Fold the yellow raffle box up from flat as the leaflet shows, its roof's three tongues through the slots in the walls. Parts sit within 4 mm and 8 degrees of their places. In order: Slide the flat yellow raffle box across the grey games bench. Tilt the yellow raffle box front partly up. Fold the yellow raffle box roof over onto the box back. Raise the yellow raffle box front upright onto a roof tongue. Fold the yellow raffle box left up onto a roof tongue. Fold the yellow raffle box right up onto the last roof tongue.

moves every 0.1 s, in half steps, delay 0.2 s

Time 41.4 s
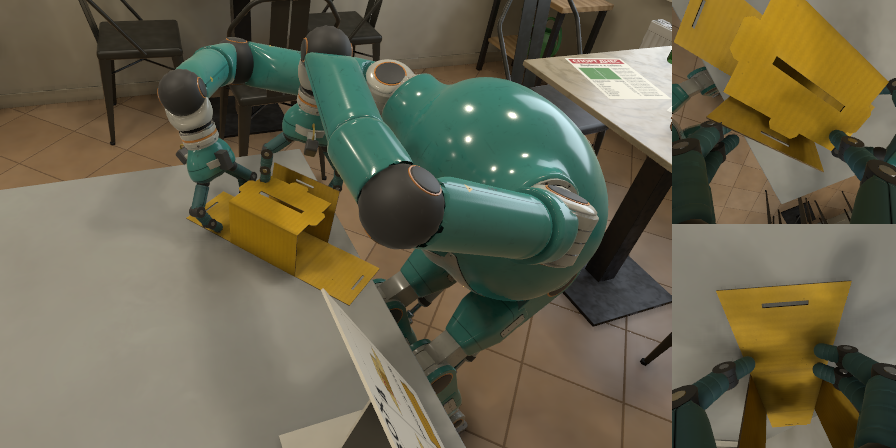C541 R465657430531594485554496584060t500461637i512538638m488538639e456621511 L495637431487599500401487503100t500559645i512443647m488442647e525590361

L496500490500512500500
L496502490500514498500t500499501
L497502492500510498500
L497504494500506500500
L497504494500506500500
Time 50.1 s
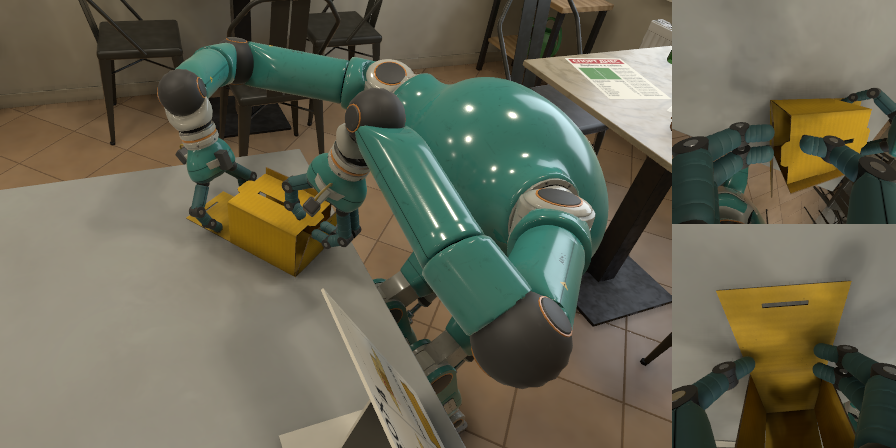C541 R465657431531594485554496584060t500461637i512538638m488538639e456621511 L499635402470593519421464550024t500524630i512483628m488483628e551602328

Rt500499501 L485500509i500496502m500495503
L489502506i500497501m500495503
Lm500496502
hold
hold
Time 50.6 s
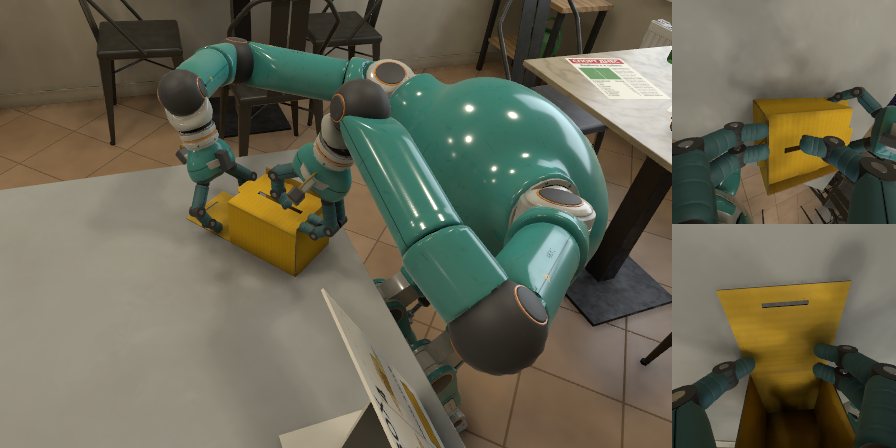C541 R465657430531594485554496584060t500461637i512538638m488538639e456620511 L495633405468593520422463550029t500524629i512477631m488478630e547602330

Li500501499
hold
L494504501i500502499
L494500503m500498503
R500512500 L497494505502498502500
R496494503498496500500 L504490511508498513500i500503499
R489474508498488502500t500502498i500495495m500496494 L512488520514498524500
R480468516495468507500t500513492i500489491m500488492 L507488515509496519500i500501500m500502499
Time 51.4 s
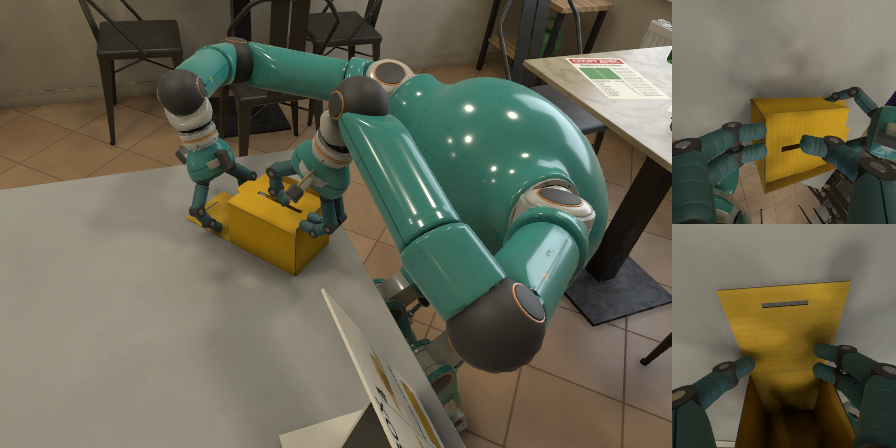C541 R465657431531594485554495584060t500461638i512538639m488538639e456620511 L494632406467592521422461549031t500524629i512476631m488475632e547601331

R476480523492448512500t500512492 L499494508503498508500m500502498
R472494525490440512500i500491495m500490496 L493506505i500499500
R476500525492440514500i500494498 L494514503
R481504522492440514500t500502499e501488508 L498514500
R487504519492440514500t500502500i500498500m500498500e504480511 L500512500e502504498
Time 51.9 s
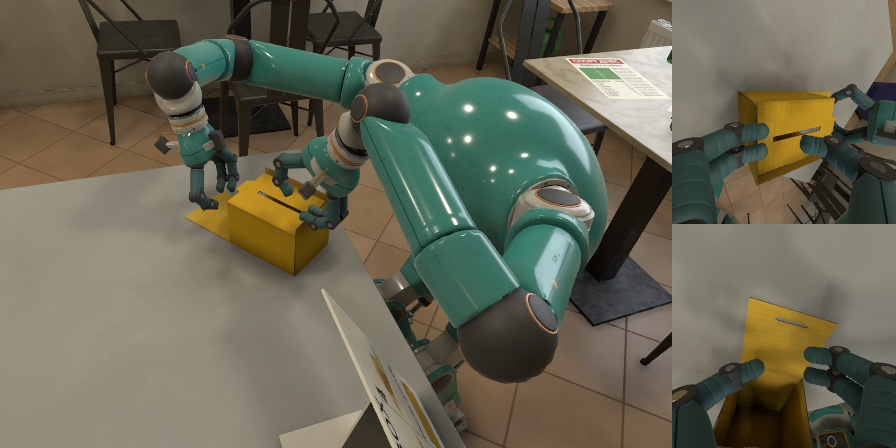C541 R459652436528596491516504599036t500472630i512526631m488526631e456619511 L494631409457587526426450545030t500524630i512478630m488477631e550602329

R491504516490438514500t500503500e504488510 Li500499501e504496499
R492504514490438514500 L498508500
R496508513492440514500 Li500498502m500497502
R498506511492440514500e503494516 Lm500497503
R498508511492440514500e506482521 Li500497503m500496503
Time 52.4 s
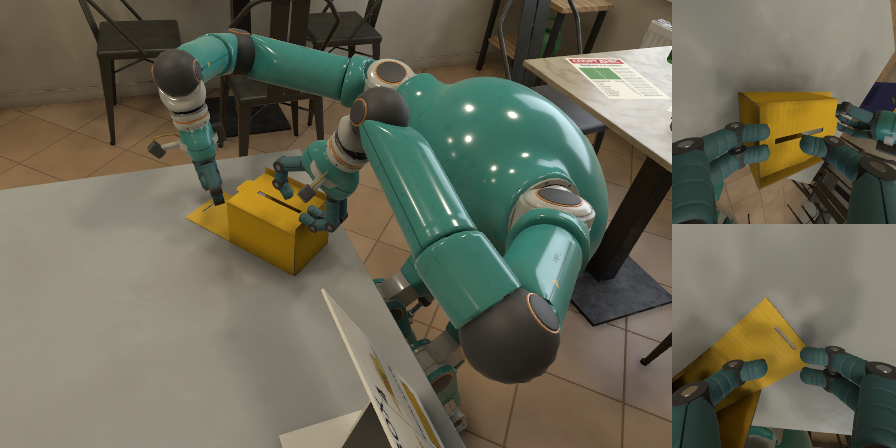C541 R456653441518598497459510591030t500475630i512523631m488523631e457617513 L495632409457587526426450545028t500524630i512479629m488479629e550602329

R500510510492442514500
R499520508494452511500 Li500496503m500495504
R499530506495464507500
R498526502496480503500 Li500496503
R500522502 Lm500495504
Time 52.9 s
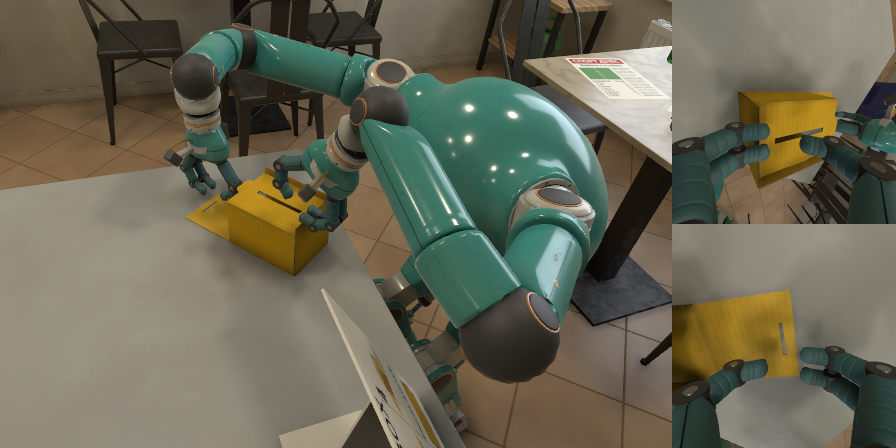C541 R455657444507600497419507558030t500476629i512523631m488523631e458616517 L495632409457587526426450545028t500524630i512479630m488479630e550602329

R500514500 Li500495502m500494503
Li500495502m500494503
hold
Lm500494503
R500504500 Li500495502
R499512504 Lm500493503
R497516507
R499510506
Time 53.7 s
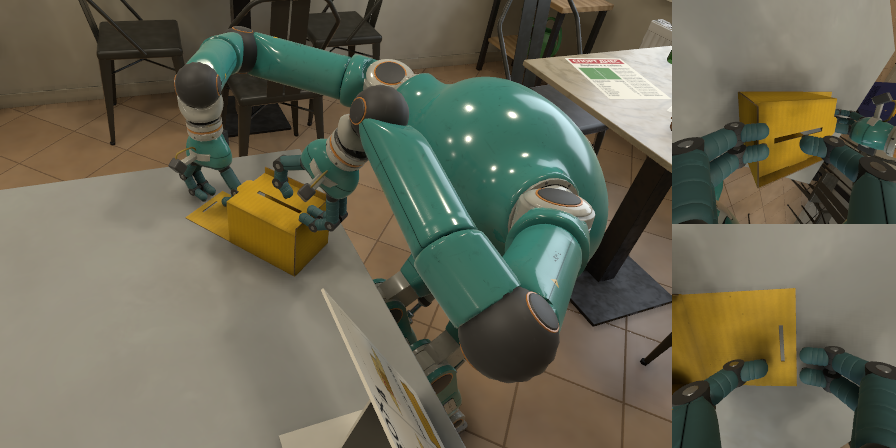C541 R455660444506600496416507553030t500476629i512523630m488523630e458618519 L495632409457587526426450545029t500524629i512478631m488478630e550602329

R501506504i500502502m500502502 Li500495502
R506506501m500503503 Li500494502
R510504496i500503503 Lm500493503
R513504494m500503502
R513506494m500502502
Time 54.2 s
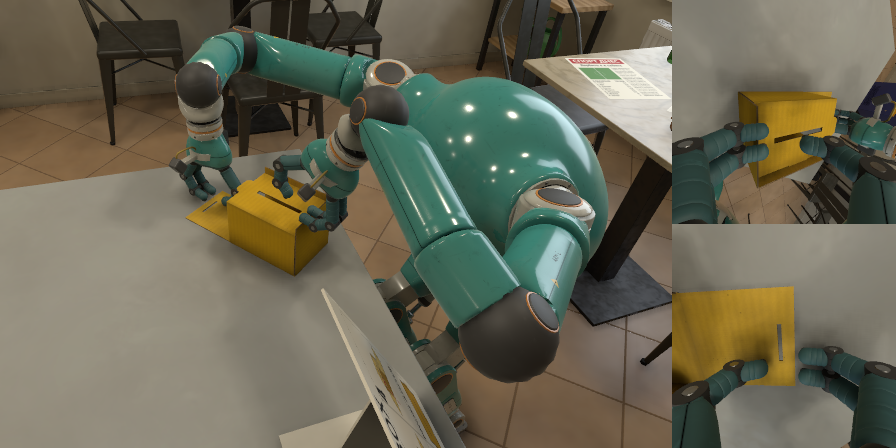C541 R455661444506600496415507553029t500476629i512522630m488522630e458618520 L494632409457587526426450545029t500524629i512477631m488478630e550602329

R507506495
R504504497 Lm500493504
Ri500499501m500500501
hold
Ri500498500m500499500
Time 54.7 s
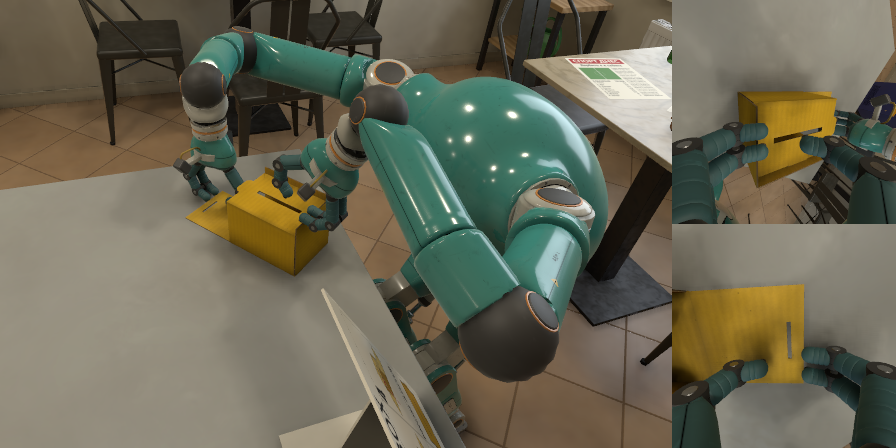C541 R457660444506600497416507553032t500476629i512525631m488525631e458618518 L494632409457587526426450545030t500524629i512477631m488477630e550602329

Rm500498500
R500500498500500500500i500497500
R502492498
R506482497500500498500m500498499
R509466494497500494500i500497499
R513452492496500490500i500496498m500497498 Li500495503m500493504
R518444487494500487500m500496498
R525444481489500482500i500494497m500495498
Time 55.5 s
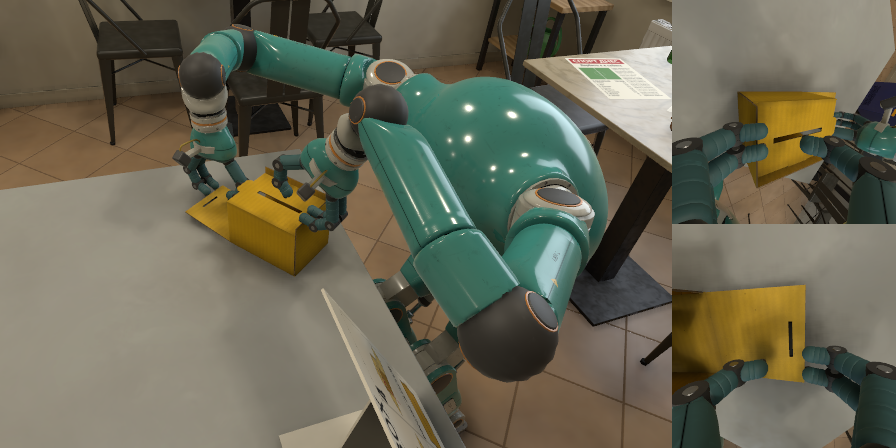C541 R458655443508600495416509553033t500476630i512526632m488526632e458616518 L494632409457587526426450545030t500524629i512477631m488477630e550602329

R533448478486500480500m500494498 Li500496502m500493504
R538454475488500480500i500493497m500494498
R544462472490498479500i500493498m500494499
R545470470491498481500
R545480470491500485500i500497501
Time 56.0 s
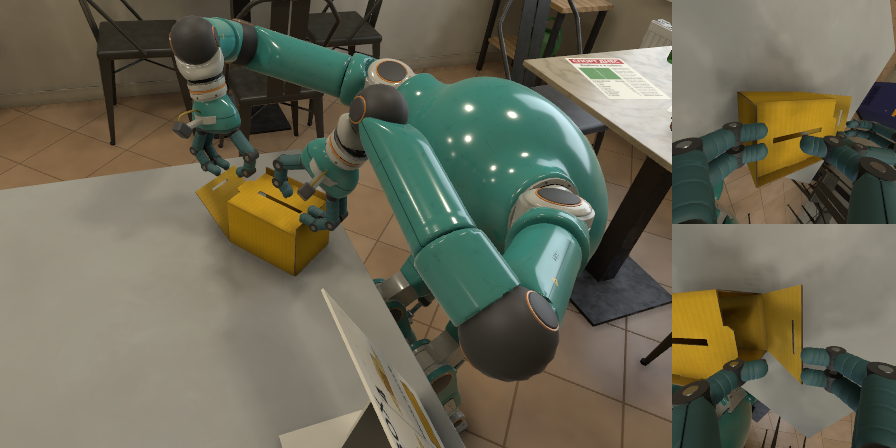C541 R465640439523596485419527552029t500476629i512523629m488522629e458613516 L494632409457587526426450545030t500524629i512476631m488477631e550602329

R544488472494500489500i500499502m500501502
R538492475497500492500i500501503m500503503e499492482 Li500497502
R529496481i500503503m500504504
R520500486i500504503m500505503
R513502492i500504502m500503501
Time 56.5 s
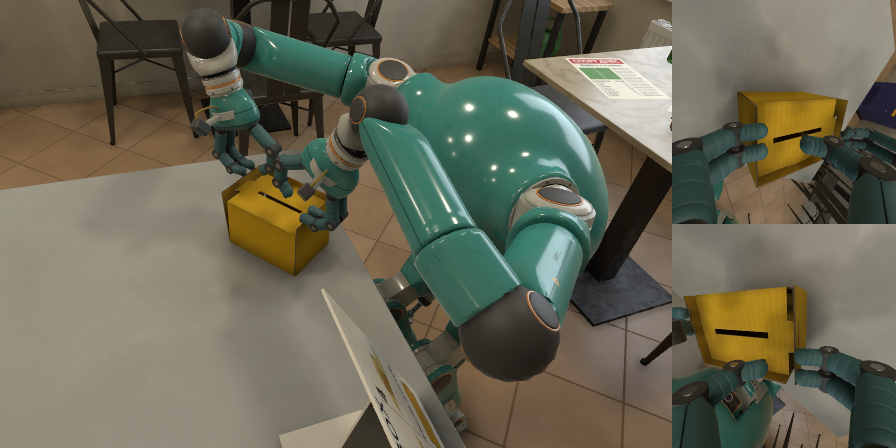C541 R476634431532593480422537550025t500476630i512518629m488519629e457611511 L495632409457587526426450545030t500524629i512476631m488477631e550602329

R507500495i500503501
R505500495i500502501
Ri500501500m500500499
hold
Li500497501m500493503
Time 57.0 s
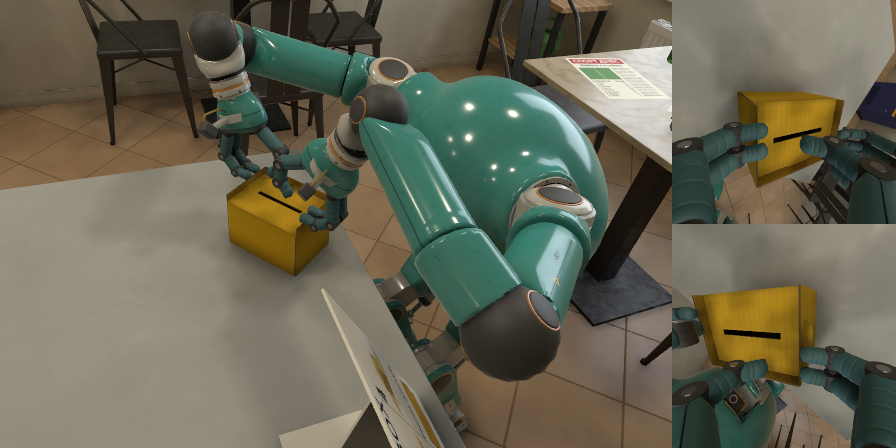C541 R479634430532593480422537550031t500476629i512524632m488524631e457611509 L495632409458587526426450545030t500524629i512477631m488477631e550601329

hold
Ri500499499m500498499
R498500500i500498499
R496496501
R496482501m500498499 L498502500
R496464501m500499500 L498492500
R493444505m500500501 L498478500i500498501
R485430509t500495500i500505500m500505501 L500462500t500505500i500497499m500492501
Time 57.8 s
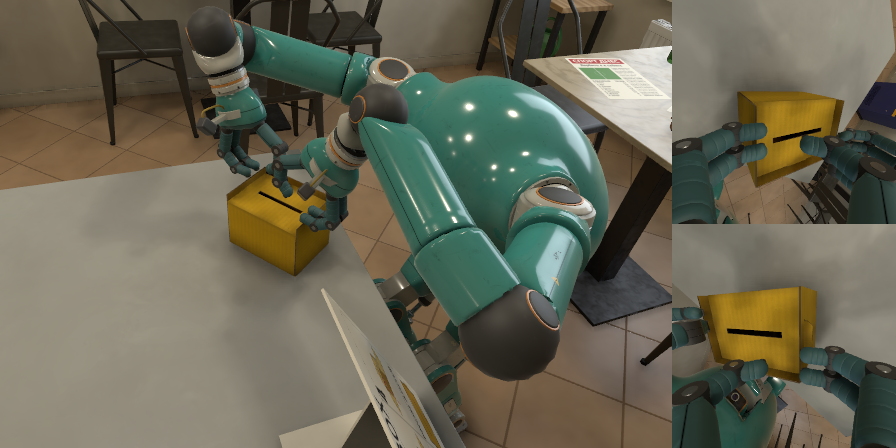C541 R478631430532593480422538550030t500476629i512523630m488523630e457610509 L494631409458587526426450545032t500524629i512475631m488475632e550601329

R472430515t500489503i500513506m500514506e510460496 L508444497t500511503i500489504m500490503
R463438521t500486508i500515508m500515508e514452510 L515430491t500514508i500489507m500491505
R463454523i500510506e515456518 L527428483i500490506
R471470517i500505503e510472512 L537436477m500499503
R483488509e505488507 L537456477
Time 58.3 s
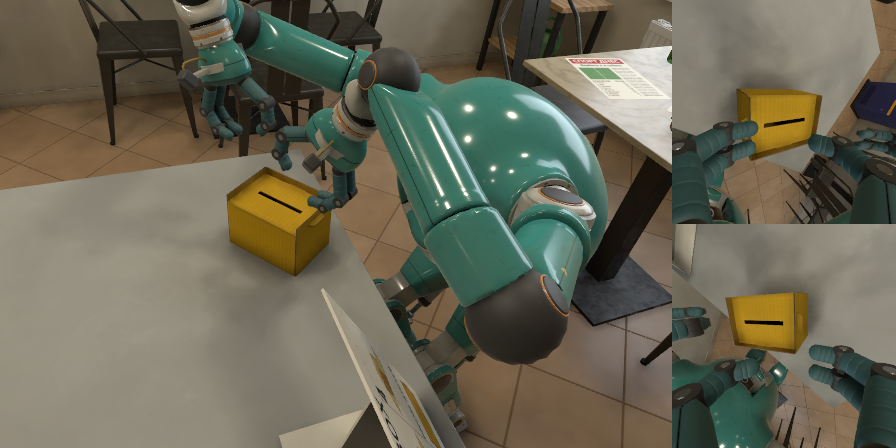C541 R472614434532593480422538550053t500465635i512535637m488535637e459601508 L496617408457587526426450545055t500535634i512465637m488462637e551597330

L529472483m500501500
L517488491i500500501
hold
hold
hold
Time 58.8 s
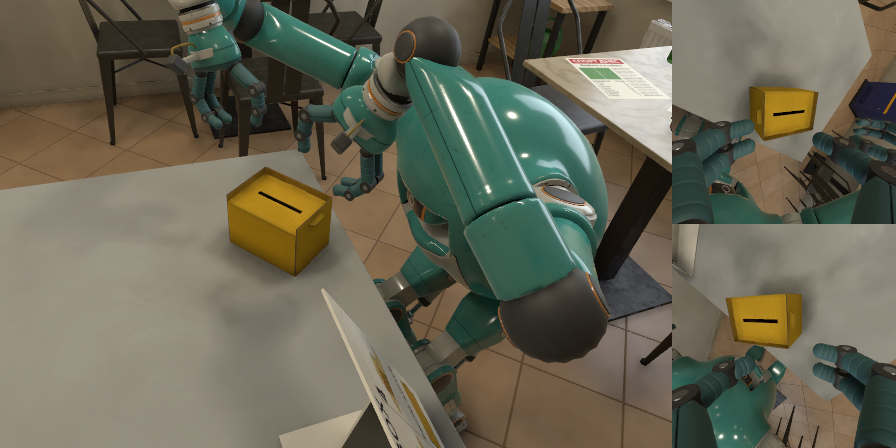C541 R469611436532593480422538550059t500461638i512538638m488538639e461597510 L504608403457586526426450545060t500539638i512462638m488462639e558592328

hold
hold
hold
hold
hold
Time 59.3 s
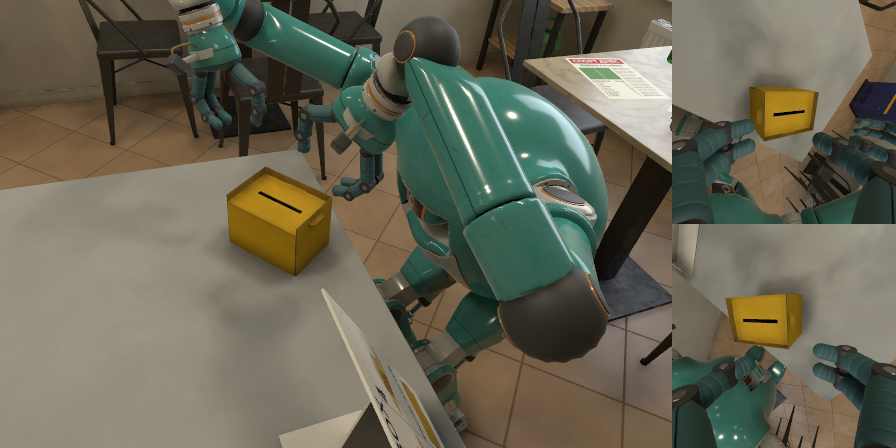C541 R469611436532593480422538550059t500461638i512538638m488538639e461597510 L504608403457587526426450545059t500539638i512462639m488462638e558592328

hold
hold
hold
hold
hold
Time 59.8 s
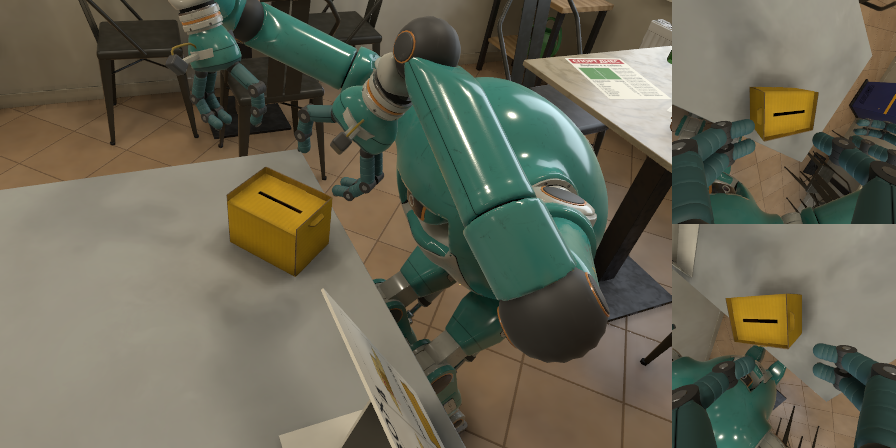C541 R469611436532593480422538550059t500461638i512538638m488538639e461597510 L504608403457587526426450545059t500539638i512462639m488462638e558592328

done
